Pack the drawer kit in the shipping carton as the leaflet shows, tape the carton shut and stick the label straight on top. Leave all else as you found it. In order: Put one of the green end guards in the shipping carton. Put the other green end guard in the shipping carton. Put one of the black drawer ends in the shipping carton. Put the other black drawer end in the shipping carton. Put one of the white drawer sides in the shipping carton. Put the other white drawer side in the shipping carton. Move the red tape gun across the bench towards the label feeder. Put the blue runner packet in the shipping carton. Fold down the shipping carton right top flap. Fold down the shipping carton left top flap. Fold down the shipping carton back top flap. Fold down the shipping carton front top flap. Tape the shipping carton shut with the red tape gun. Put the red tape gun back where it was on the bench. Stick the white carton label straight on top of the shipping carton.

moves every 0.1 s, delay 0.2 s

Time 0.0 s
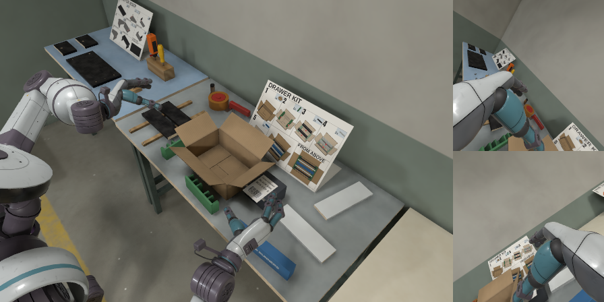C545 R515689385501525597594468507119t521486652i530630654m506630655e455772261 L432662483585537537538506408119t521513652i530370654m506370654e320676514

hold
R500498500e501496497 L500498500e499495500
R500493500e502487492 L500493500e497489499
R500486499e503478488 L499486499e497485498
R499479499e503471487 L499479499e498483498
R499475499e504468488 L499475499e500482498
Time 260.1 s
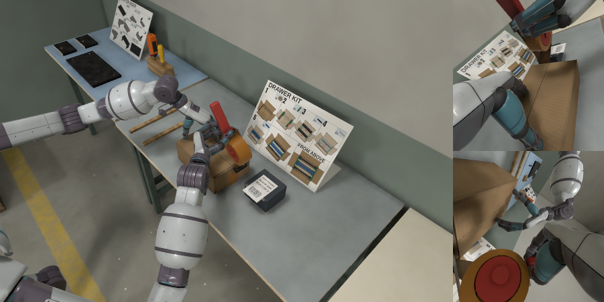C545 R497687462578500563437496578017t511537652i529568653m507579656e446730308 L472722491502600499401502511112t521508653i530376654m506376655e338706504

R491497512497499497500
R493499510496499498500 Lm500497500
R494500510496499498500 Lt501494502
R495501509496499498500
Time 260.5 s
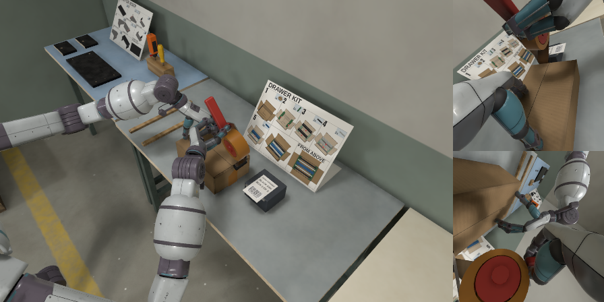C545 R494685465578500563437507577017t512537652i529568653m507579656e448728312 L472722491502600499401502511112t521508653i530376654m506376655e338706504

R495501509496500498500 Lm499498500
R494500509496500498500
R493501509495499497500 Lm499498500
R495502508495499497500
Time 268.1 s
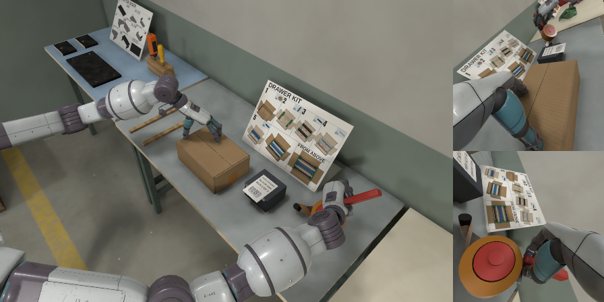C545 R598717405566570528503461592016t518537653i529572654m506575654e464696318 L472722491502600499401502511112t521508653i530376654m506376654e338706504

R499519488501513516500t502537485m500487494
R497517488501513516500 Lm499497501
R497517488501512516500
R495518489501512516500 Lt501499500
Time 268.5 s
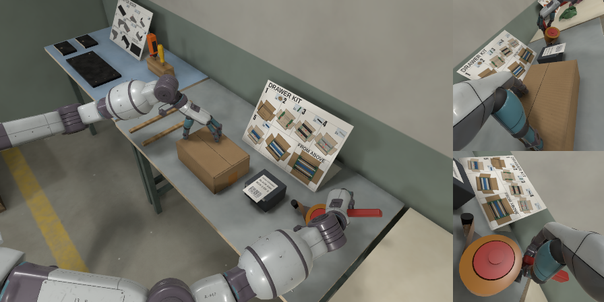C545 R598725400552583521528461588016t518537653i529572654m506574654e465693316 L472722491502600499401502511112t521508653i530376654m506376654e338706504

R493519491501512517500
R492518491501512516500t503537485
R492516491501511515500
R493514493501509512500
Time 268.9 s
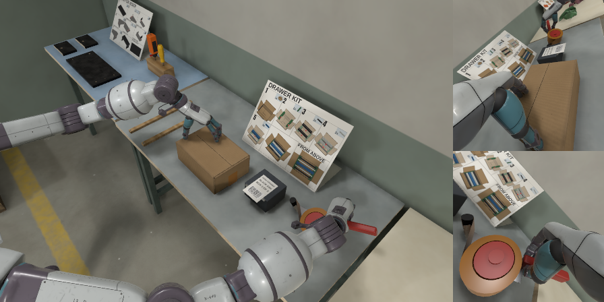C545 R595732395535592516551467579016t518537653i529572654m505575654e465692313 L472722491502600499401502511112t521508653i530376654m506376655e338706504

R494512495501507510500
R495510497501506508500 Lm499498500
R495508497501506507500
R494509497500505507500
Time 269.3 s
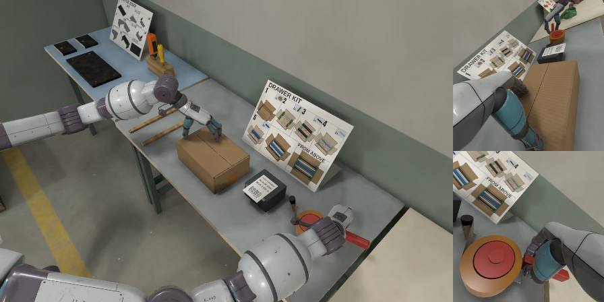C545 R591738391520597514566476571016t518538653i529572654m505575654e465692312 L472722491502600499401502511112t521508653i530376654m506376655e338706504

R494509497500505507500t505536485
R495509498501505507500 Lt501498501
R495509498501505507500
R496507498500504506500 Lt501497501
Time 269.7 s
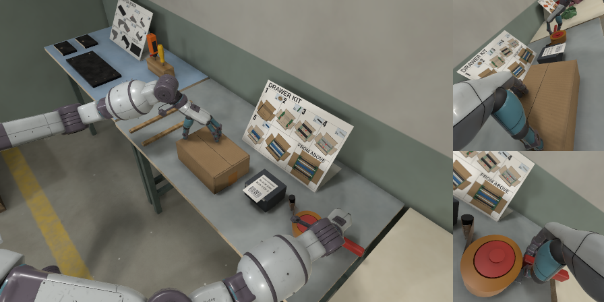C545 R588741390511598514574482565016t518538653i529573654m505575654e465692311 L472722491502600499401502511112t521508653i530376654m506376655e338706504

R498504500500502503500
hold
hold
Lm500498500
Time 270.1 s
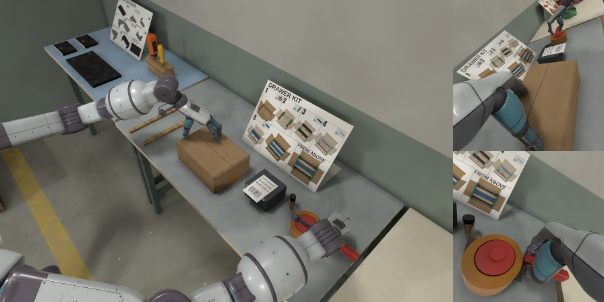C545 R586743389505599515578487561016t519538652i529573654m505576655e464692311 L472722491502600499401502511112t521508653i530376654m506376655e338706504

Rt504527491i500485494m501489495
Rt501509498i500495499m500496499
R501501501t500499500i500501500m500501500
Lt500498500
Lm499498500
Rt500500499i500500499m500501500
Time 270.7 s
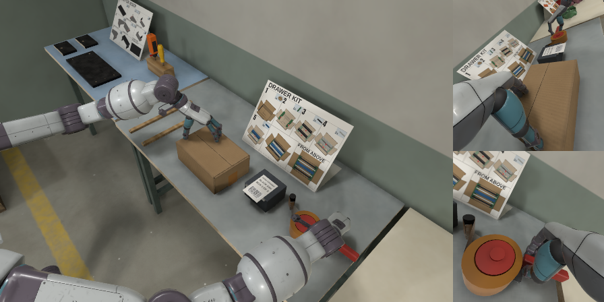C545 R586743389505599515578487561018t519537653i529575655m505577655e464692311 L472722491502600499401502511112t522508653i530376654m506375654e338706504

Rt500498500i500502500m500503500
Rt501494500i500508500m500507499
Rt502491501i500512500m501509500 Lt501497501
Rt502492501i500511500m501509500 Lt501496501
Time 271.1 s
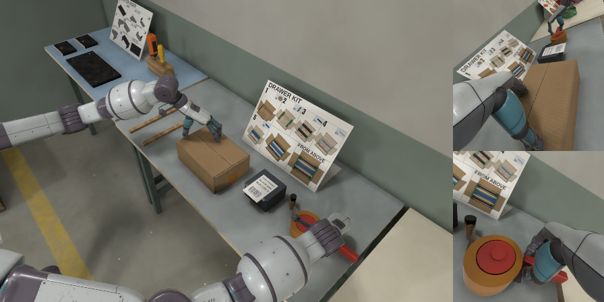C545 R586743389505599515578487561021t518536652i529576654m505578655e464692311 L472722491502600499401502511112t521508653i530376654m506375654e338706504

Rt502496500 Lm499499501
Rt501499500m500502500 Lt501495501
hold
Lt501495502
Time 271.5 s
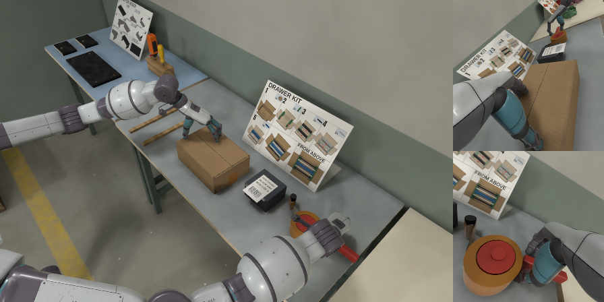C545 R586743389505599515578487561042t521527653i529589655m506589655e464692311 L472722491502600499401502511112t521508653i530376654m506375654e338706504

Lt501494502
hold
R501501501
hold
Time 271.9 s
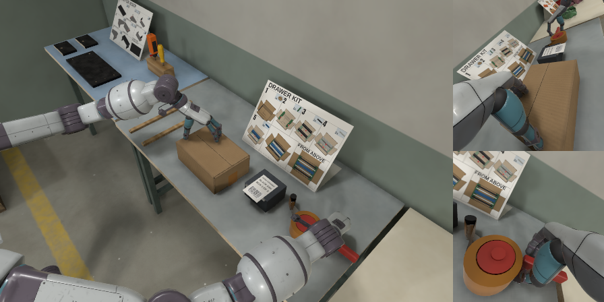C545 R586743389505599515578487561043t521527653i529589655m506589655e464692311 L472722491502600499401502511111t522507654i530376654m506375655e338706504

Lt501496501
R501501502496498501500 Lm499500501
R500501504491495502500 Lm499500500
R500501506488494503500
R500501505488495503500 Lt501497500
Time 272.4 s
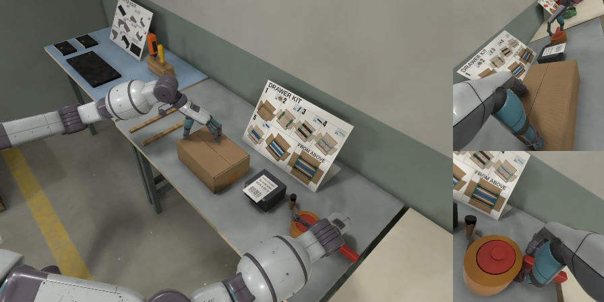C545 R586743389504599514578488562042t521527653i529589655m506589655e465692311 L472722491502600499401502511111t521507654i530376654m506375655e338706504

R501501503493497502500
hold
hold
R501501501499500500500 Lm500500501
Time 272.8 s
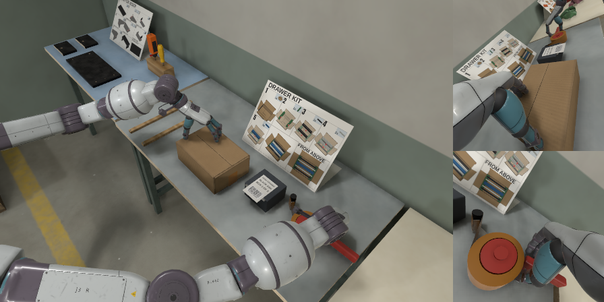C545 R585743390500600500573500568042t521527653i529589655m506589655e467687321 L472722491502600499401502511112t522508653i530376654m506375654e338706504

hold
hold
R502506501t500504500i500496500m500496500
R502509500t500506500i500495500m500494500 Lt500497501
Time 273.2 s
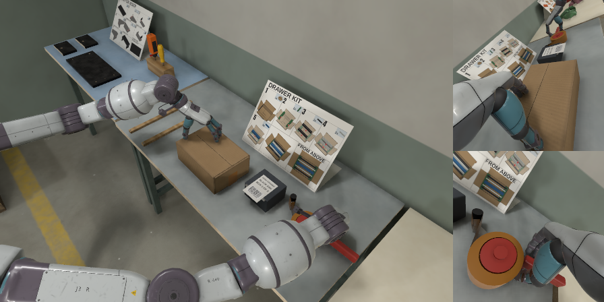C545 R585742389500600499573500568042t521527653i529589655m506589655e467687321 L472722491502600499401502511112t522508653i530376654m506375654e338706504

R502508500i500495500m500494500
Rt500505500i500495500m500494500 Lm499501500
Rt500504500i501495500m500494500
Rt500504500i501495500m500494500
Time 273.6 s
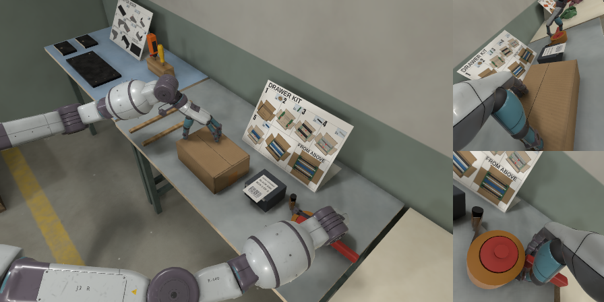C545 R585745389500600499573500568032t521532653i529585655m506584655e466688322 L472722491502600499401502511112t522508653i530376654m506376655e338706504

Rt500504500i500495500m500494500 Lt500496501
Rt500504500i500495500m500494500
Rt500504500i500495500m500499499 Lm499500501
Rt500499500i500494500
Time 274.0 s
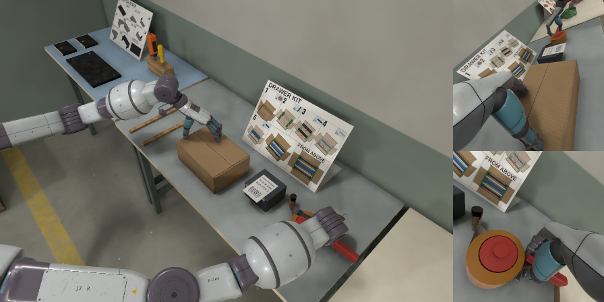C545 R585744389500600499573500568023t521536653i530579655m506578655e467688322 L472722491502600499401502511112t521508653i530376654m506376654e338706504

Rt501514496i500492497m501493497
R501501501500500499500t503527491i499484494m501488496 Lm500501501
R503497504500497496500t504538485i499478490m501486495
R506490506500494492500
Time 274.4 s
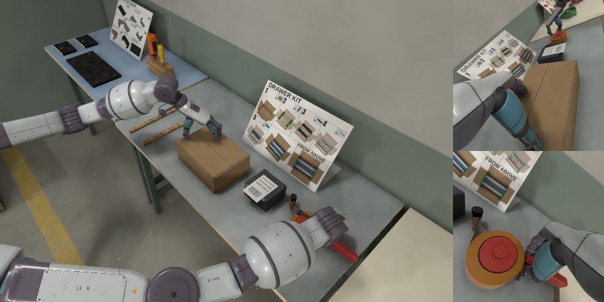C545 R585744389500600499573500568018t521536654i530575655m506575654e467688322 L472722491502600499401502511112t521508653i530376654m506375654e338706504

R508484510500492487500t504537485i499477491
R509481511500490484500e500499484
R508481512500489483500i500478491
R506480511500489483500
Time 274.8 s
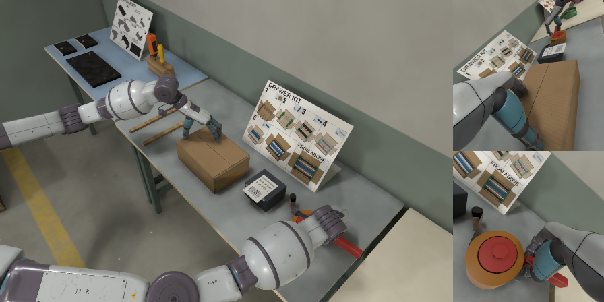C545 R588741391511599499568493573016t521538653i529574654m506574654e466688319 L472722491502600499401502511112t522508653i530376654m506376655e338706504

R504482512500489484500
R504482512500489484500
R502482513500488484500
R500483513500488483500
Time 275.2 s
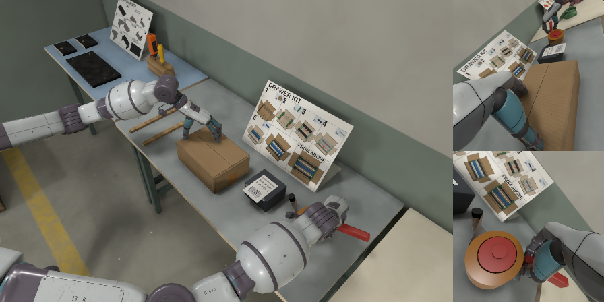C545 R591733395534594502553479582016t522538653i530574655m506574654e466689312 L472722491502600499401502511112t521508653i530376654m506376655e338706504

R499483512500489483500
R498484512500489484500
R496485512500489484500 Lm499500500
R494484511500489484500
